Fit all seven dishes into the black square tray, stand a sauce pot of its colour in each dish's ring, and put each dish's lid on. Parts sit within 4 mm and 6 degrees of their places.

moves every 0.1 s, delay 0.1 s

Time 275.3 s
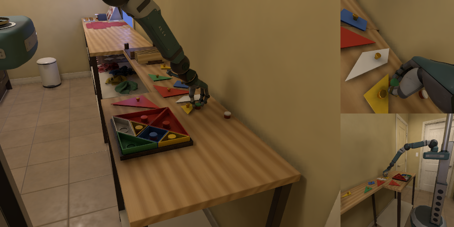C529 R529629504500600500582500557022t515526624i521563626m504563625e459511451

Rt501504500
hold
Rt501505499
R500498500t501506499i499497499
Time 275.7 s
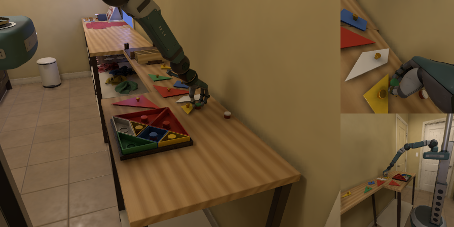C529 R529629504500600500582500557022t515526625i522562626m504562626e459511451

R500488500
R499476499
R493470491i500496499
R486471482500501500500
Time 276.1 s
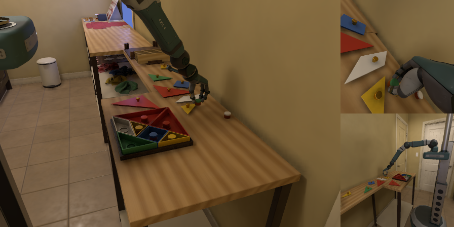C529 R528621502500600500583499556022t516526625i521562626m504563626e460500451

R476482472500502501500t500507499
R469494463499503501500t500507498
R466499459499503501500
R466500458500503500500i499495499
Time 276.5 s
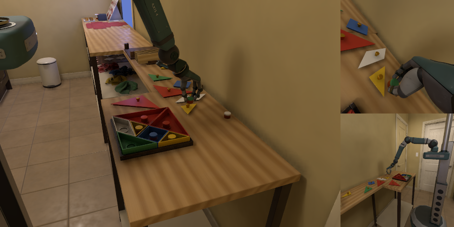C529 R516616487500600500585500553021t515526624i521562626m504563626e460485447

R465501458500503500500
R465501457499504501500
R466501458499504501500
R466501458500505501500
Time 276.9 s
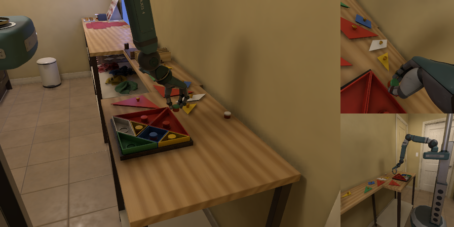C529 R500616469500600500587500549021t515526624i521562626m504563626e461477442

R466501458500505501500
R466501457499505500500
R466500458500506500500
R466500458500507501500
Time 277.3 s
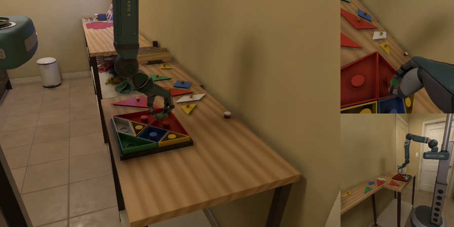C529 R485616451500600501591499541021t515526624i521562626m504563626e463475436

R466501457499507501500
R466501458499508500500
R469501461500508500500
R473501466500508500500
